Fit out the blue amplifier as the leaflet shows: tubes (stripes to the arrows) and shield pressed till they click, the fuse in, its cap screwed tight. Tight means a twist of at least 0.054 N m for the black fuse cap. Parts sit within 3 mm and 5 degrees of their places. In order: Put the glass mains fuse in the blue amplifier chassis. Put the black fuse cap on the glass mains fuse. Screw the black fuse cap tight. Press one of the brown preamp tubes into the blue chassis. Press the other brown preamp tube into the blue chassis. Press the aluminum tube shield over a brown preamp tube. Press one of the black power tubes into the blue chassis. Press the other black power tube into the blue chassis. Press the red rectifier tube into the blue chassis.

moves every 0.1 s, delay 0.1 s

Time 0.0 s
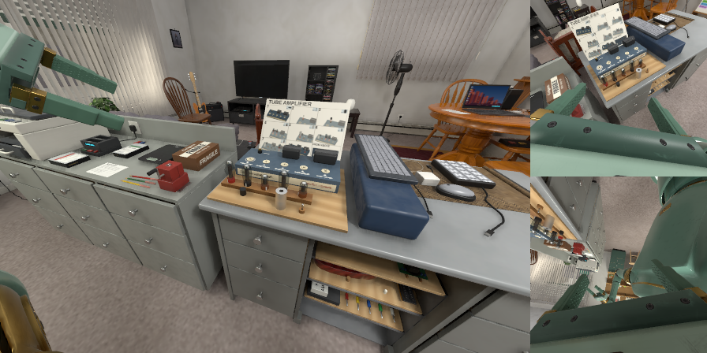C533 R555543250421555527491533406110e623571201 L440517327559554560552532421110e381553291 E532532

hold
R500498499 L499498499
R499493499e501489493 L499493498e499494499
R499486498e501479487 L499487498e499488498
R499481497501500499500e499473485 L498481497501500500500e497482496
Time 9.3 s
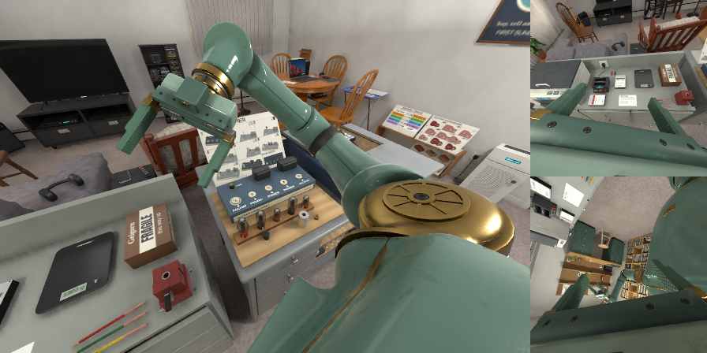C540 R465541295461551423591533475110e542560348 L375516194448554566586532540110e412547121 E450540

R494492495486506499500e507511498
R494490495482507499500e507512497
R492488496479507498500e507515496
R492485497476508497500e507517495
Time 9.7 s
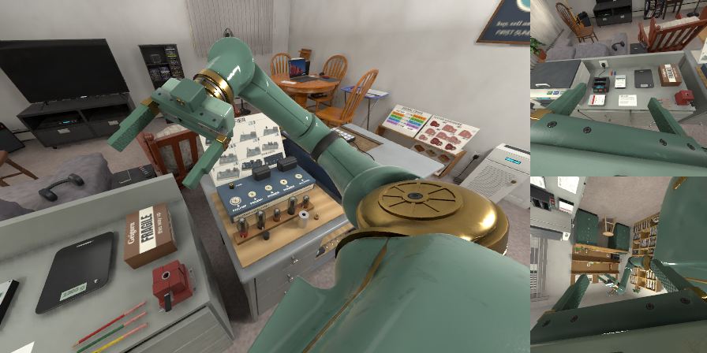C540 R463538294455536418589525462110e544563348 L375516194448554566586532540110e412547121 E450540

R491482500473509496500e509518494
R491480504469510495500e511520493
R491478510465511494500e513521491
R491478517461511492500e514521490
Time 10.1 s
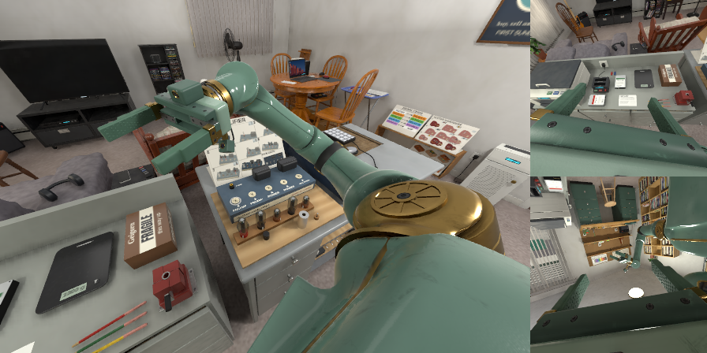C540 R459531294445507416584501445110e547571345 L375516194448554566586532540110e412548121 E450540

R491479525458511491500e515521489
R491483533455511490500e517521488
R492488543452511490500e518520486
R494494551450511489500
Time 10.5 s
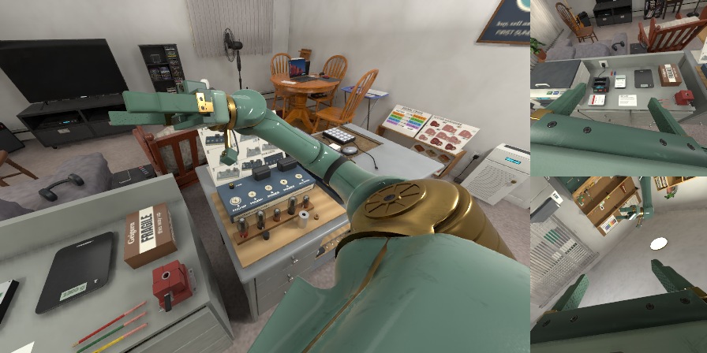C540 R455523304431470434571456446110e554579341 L375516194448554566586532540110e412547121 E450540

R495504558447511488500
R498516563445511489500
R502528567445512490500
R508541567444513490500
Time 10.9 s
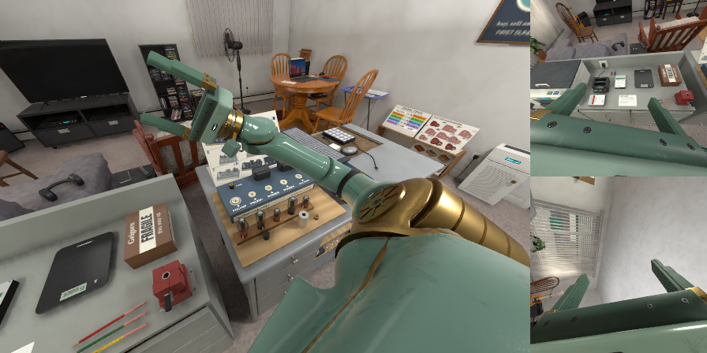C540 R453524328416450479554417487110e562586335 L375516194448554566586532540110e412548121 E450540

R514552566443514491500e525511481
R522562562443517492500e525508481
R530569558445519493500e524506481
R539574551447522495500e523505481
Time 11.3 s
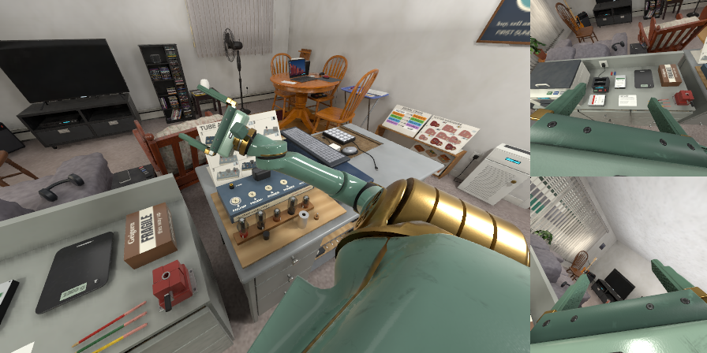C540 R460549358412473539546428553110e576591325 L375516194448554566586532540110e412548121 E450540

R549575544448524496500e522504481
R557573535450526497500e521502481
R564569525453528498500e520501481
R568563516456529498500e519500482
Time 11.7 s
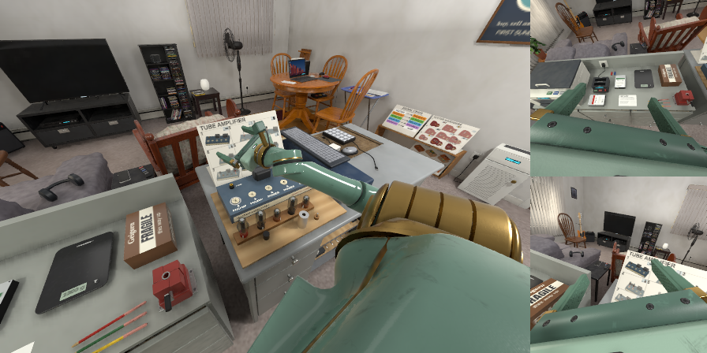C540 R481580375432520570566474571110e586592316 L375516194448554566586532540110e412548121 E450540

R570557506459529498500e518498483
R569549497463528497500e517496484
R567541490467527497500e516495485
R563532485471525496500e515494487
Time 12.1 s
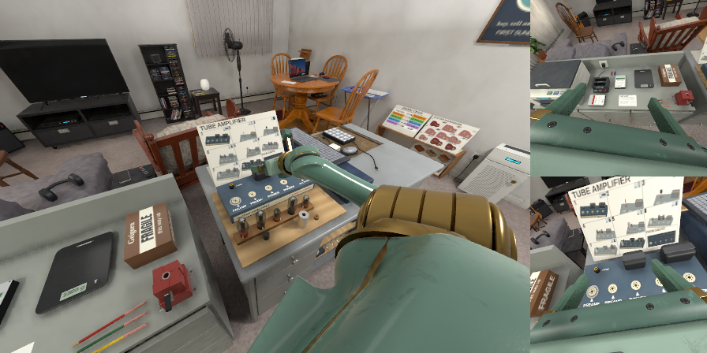C540 R510603377462563568590506544110e593591308 L375516194448554566586532540110e412548121 E450540

R559525482475522495500e515493487
R554518480479520495500e514492488
R548513480482518495500e513492489
R542508481484516495500e511492492
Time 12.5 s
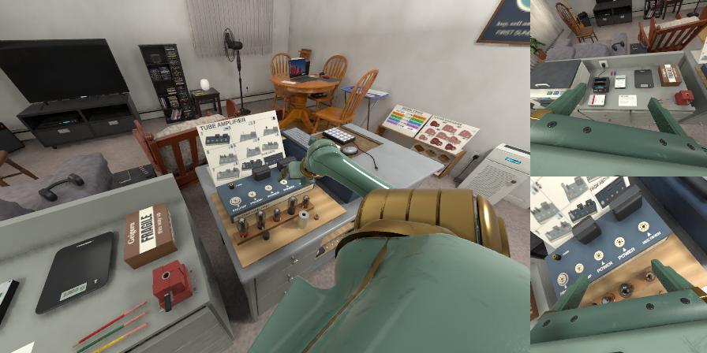C540 R534612369485585551599510511110e599588302 L375516194448554566586532540110e412547121 E450540

R537504483487513495500e510491493
R532502485490510495500e509492493
R526501487492508495500e507493495
R520500490494507496500e505494497
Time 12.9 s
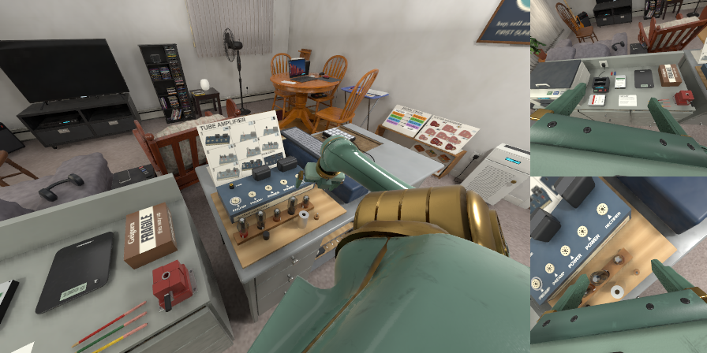C540 R548614363498592539600505494110e602586299 L375516194448554566586532540110e412547121 E450540

R515499493495505497500e504495498
R509499495497503499500
R504500498
hold
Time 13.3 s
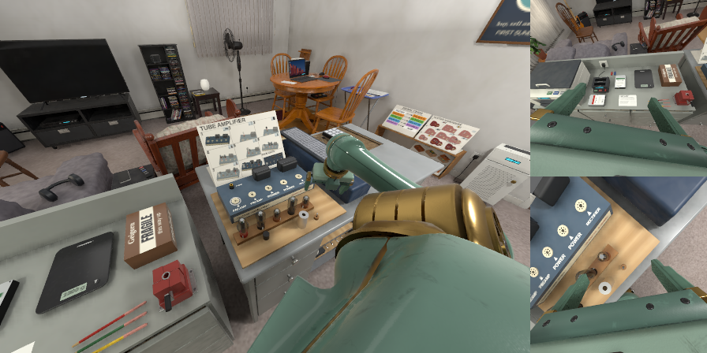C540 R554614360504595532599500487110e604585297 L375516194448554566586532540110e412548121 E450540

hold
hold
R501500499500500500488
R500504498
